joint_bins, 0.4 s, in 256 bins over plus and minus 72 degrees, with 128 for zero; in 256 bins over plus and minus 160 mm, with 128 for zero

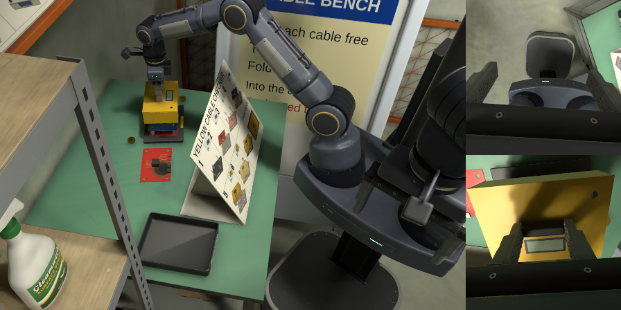R joints 72 33 -5 63 -3 64 -30, 194 -736 151, -1 0 -100, -70 -71 1, 49. L joints -32 25 3 54 -19 111 29, 436 90 510, 0 0 -100, 0 -100 0, 110. Torso joints 576. Base. Camera 828 98 987, -52 -42 -74, -66 75 4

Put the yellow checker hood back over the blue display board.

128 129 128 128 128 127 128 91 128 128 128 128 128 128 128 255 128 128 128 128
